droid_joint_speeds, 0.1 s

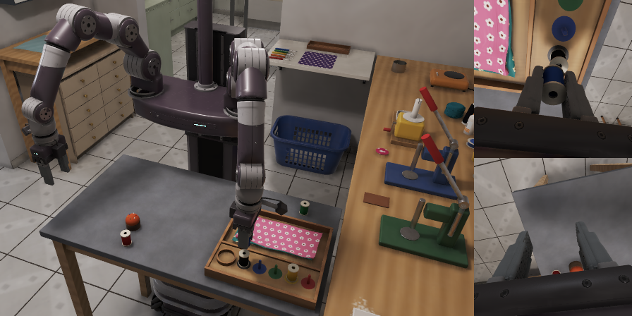R joints 12 31 25 88 1 36 -102, 470 -273 1024, -1 1 -100, -100 0 1, 60. L joints 22 39 29 81 1 32 -113, 461 347 971, 0 -1 -100, 100 0 0, 28. Torso joints 832. Base. Camera 1215 573 1783, -78 -27 -57, -35 94 3

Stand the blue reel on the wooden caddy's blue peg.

[0.01, 0.00, 0.00, 0.00, 0.00, 0.00, -0.01, 0.36, 0.25, 0.27, -0.17, -0.35, 0.00, 0.25, -0.25, 0.74, 0.000, 0.000, 0.000, 0.00]
